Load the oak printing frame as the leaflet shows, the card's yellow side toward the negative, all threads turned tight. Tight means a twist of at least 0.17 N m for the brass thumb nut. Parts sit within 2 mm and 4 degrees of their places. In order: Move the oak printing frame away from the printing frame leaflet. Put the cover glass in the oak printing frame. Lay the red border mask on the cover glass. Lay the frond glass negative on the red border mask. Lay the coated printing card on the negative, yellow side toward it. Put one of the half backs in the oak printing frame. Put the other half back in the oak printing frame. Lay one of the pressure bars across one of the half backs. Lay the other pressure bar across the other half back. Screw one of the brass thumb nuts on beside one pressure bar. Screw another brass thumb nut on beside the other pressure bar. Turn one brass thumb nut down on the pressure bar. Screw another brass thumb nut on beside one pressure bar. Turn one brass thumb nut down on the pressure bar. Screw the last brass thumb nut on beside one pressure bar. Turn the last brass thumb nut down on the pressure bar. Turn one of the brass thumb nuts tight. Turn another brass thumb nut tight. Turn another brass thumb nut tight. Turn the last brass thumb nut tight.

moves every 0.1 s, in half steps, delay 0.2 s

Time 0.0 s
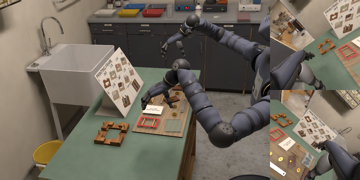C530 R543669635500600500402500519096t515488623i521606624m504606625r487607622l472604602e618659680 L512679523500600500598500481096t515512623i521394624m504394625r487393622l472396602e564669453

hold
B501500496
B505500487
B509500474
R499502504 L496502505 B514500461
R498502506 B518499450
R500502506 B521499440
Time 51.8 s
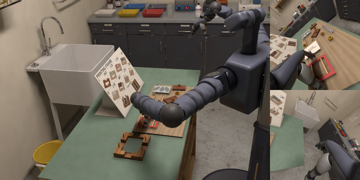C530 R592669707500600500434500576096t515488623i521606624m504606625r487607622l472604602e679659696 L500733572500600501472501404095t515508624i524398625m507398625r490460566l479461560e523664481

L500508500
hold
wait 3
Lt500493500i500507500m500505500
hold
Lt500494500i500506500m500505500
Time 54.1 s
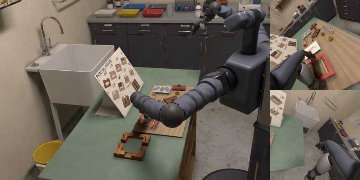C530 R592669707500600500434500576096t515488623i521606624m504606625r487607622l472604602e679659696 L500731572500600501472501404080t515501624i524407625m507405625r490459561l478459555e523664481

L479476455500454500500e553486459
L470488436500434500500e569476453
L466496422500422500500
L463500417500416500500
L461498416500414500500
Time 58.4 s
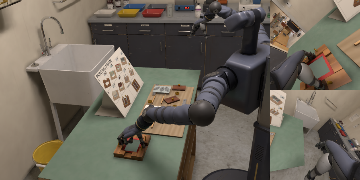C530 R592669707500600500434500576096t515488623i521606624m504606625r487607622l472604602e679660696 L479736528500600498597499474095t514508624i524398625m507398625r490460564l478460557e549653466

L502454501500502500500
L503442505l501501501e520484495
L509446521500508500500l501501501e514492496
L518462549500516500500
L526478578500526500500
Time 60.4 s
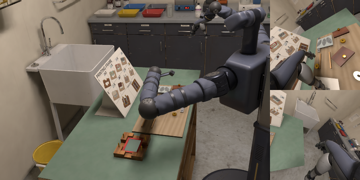C530 R592669707500600500434500576096t515488623i521606624m504606625r487607622l472604602e679659696 L512722622500600500516500401095t514508624i524398625m507398625r490460566l479461559e501679520

L540502617502540499500
L534508595502532499500
L521516564502522501500e511508565
L512526532502512501500e508510531
L503528511e504512507
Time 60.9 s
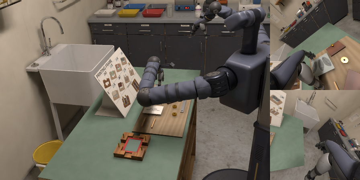C530 R592669707500600500435500576096t515488623i521606624m504606625r487607622l472604602e679659696 L524723655500600500478500402095t514508624i524398625m507398625r490460566l479461559e500685554

L499520502
L498508499502500501500
hold
hold
hold
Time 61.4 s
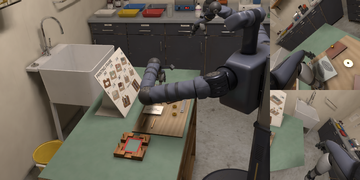C530 R592669707500600500434500576096t515488623i521606624m504606625r487607622l472604602e679659696 L525728659500600501472501404095t514508624i524398625m507398625r490460566l479461559e501687558

hold
L500502500
hold
L500500500
hold
L501506498
L501518498
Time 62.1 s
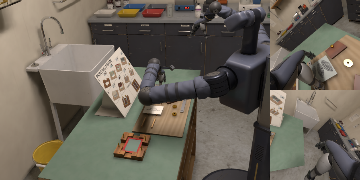C530 R592669707500600500434500576096t515488623i521606624m504606625r487607622l472604602e679659696 L525728659500600501472501404095t514508624i524398625m507398625r490460566l479461559e501687558

L501526498
L500524500
L502520501
L502516499
L500510500
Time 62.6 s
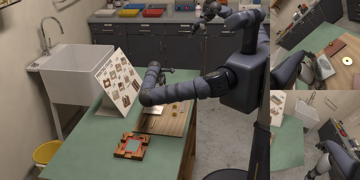C530 R592669707500600500434500576096t515488623i521606624m504606625r487607622l472604602e679659696 L525733659500600501472501404095t514508624i524398625m507398625r490460566l479461559e502689558

L498504499
hold
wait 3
Lt501494500i500506500m500505500
L500500500
Lt500495500i500505500m500505500
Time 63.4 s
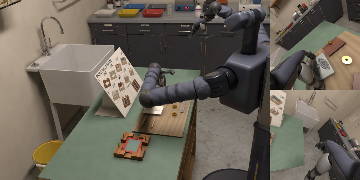C530 R592669707500600500434500576096t515488623i521606624m504606625r487607622l472604602e679659696 L525735659500600501472501404095t515508624i524398625m507399625r490460566l479461559e502690558

Lt500495500i500505500m500505500
Lt500494500i500505500m500505500
Lt500499500i500501500m500505500
Lt500495500i500501500m500501500
Lt500490501i500504501m500503500r500499498l500500498
L500496500t500488501i500505501m500504500r500500497
L500482500t500488501i500507501m500506500l501500497
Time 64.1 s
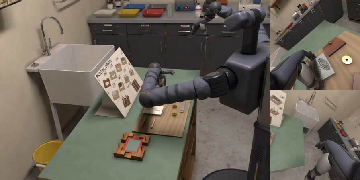C530 R592669707500600500434500576096t515488623i521606624m504606625r487607622l472604602e679659696 L525735659500600501472501404081t515502624i524406625m507406625r490460566l479461559e502690558

L501466498r500500497
L500456494r500500497l501499498
L496456484500496500500r500500497l500500498
L487464465500488500500
L479476440500480500500i499506500r499500497l500500498
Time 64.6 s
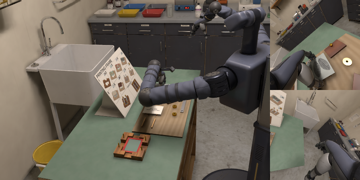C530 R592669707500600500434500576096t515488623i521606624m504606625r487607622l472604602e679659696 L525729658500600501472501404079t515500624i524406626m507406625r491460561l479460556e501688557

L469488410500470500500e489480406
L461496387500462500500
L458498376500458500500r500499498l500499498
L458500374499458498500
L458500376499458498500
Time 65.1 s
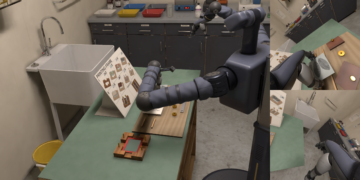C530 R592669707500600500434500576096t515488623i521606624m504606625r487607622l472604602e679659696 L518724640499600502495502400079t515500624i524406625m507406625r490460558l479460553e499683537

L456500375498456499500t501489501r500498499l500499499
L456500375498456499500
L458500376498458499500
L458500376498458499500
L456500375498458499500
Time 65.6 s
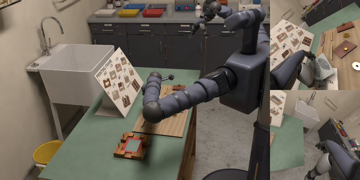C530 R592669707500600500434500576096t515488623i521606624m504606625r487607622l472604602e679659696 L506724606499600502535502406079t515500624i524407625m507406625r490458556l478458551e508674501

L456500375500458500500e585444418
L458500376499458502500
L458498376500456500500
L457500374498456499500
L456500375498458499500
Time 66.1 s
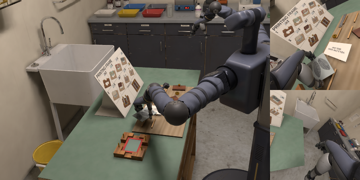C530 R592669707500600500434500576096t515488623i521606624m504606625r487607622l472604602e679659696 L494724572499600502569502427079t515500624i524407625m507406625r490458556l478458551e530658476

L457500378498458499500e570472474
L461500387498462499500e560484477
L465500403500466500500e543488487
L474504428500476500500e527490493
L486508454498484501500
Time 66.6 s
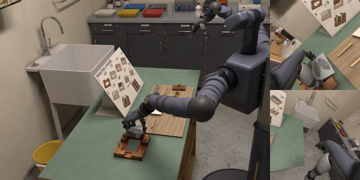C530 R592669707500600500434500576096t515488623i521606624m504606625r487607622l472604602e679660696 L483724539499600500591501459079t515500624i524407625m507406625r490458556l478458551e550649467

L493508479
L498506493
L498504499500500500500
hold
hold
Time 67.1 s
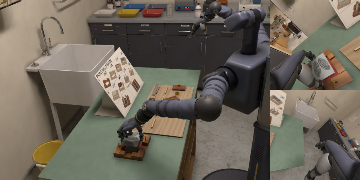C530 R592669707500600500434500576096t515488623i521606624m504606625r487607622l472604602e679659696 L479726527498600500596502472079t515500624i524407625m507406625r490458556l478458551e554648466

L502498501
hold
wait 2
L499514502498500499500
L499530502496500501500
L499536502
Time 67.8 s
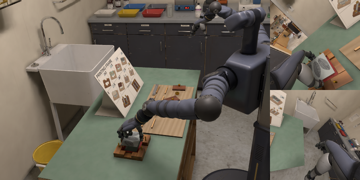C530 R592669707500600500434500576096t515488623i521606624m504606625r487607622l472604602e679659696 L479726527498600500596501472079t515500624i524407625m507406625r490458556l478458551e554648466

L500532500
L502524501
L502516501
L500512500
L500510500
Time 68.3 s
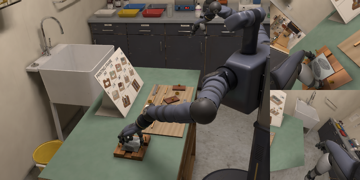C530 R592669707500600500434500576096t515488623i521606624m504606625r487607622l472604602e679659696 L479734528498600498596501472079t515500624i524407625m507406625r490458556l478458551e550651466

L500506500
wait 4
Lt500494500i500503500m500503500
Lt500499500i500500501m500500501
Lt500501500i500498500m500498500
Lt500503500i500497500m500497500
Lt500504500i500496499m500496499
Lt500506500i500494500m500494500r500501502l500501501
